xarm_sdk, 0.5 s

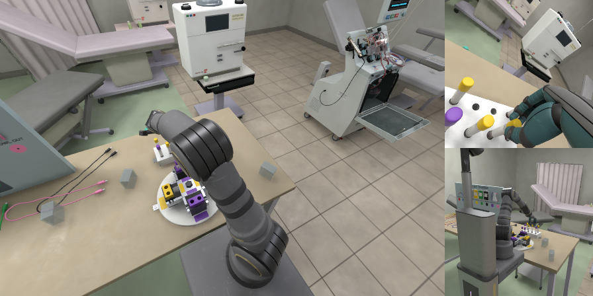R 579 56 115, 0 0 -100, 84 -54 1, 9, tips 13 27 104, 18 48 105, 4 50 105. Base. Camera 9 123 672, 58 -30 -76, -46 -89 0
arm.set_servo_cartesian([578.6, 55.7, 115.4, 179.7, 0.0, 57.4])
arm.set_gripper_position(98)
arm.move_thumb(12.9, 27.1, 104.2)
arm.move_index(17.7, 48.3, 104.9)
arm.move_middle(3.5, 49.8, 104.8)
base.move(0.0, 0.0, 0.0)

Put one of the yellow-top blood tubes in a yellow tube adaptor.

arm.set_servo_cartesian([557.4, 69.4, 220.0, 179.9, 0.0, 55.6])
arm.set_gripper_position(0)
arm.move_thumb(13.2, 33.6, 102.7)
arm.move_index(17.6, 43.3, 103.7)
arm.move_middle(3.5, 47.0, 103.5)
base.move(0.2, -0.2, 0.0)
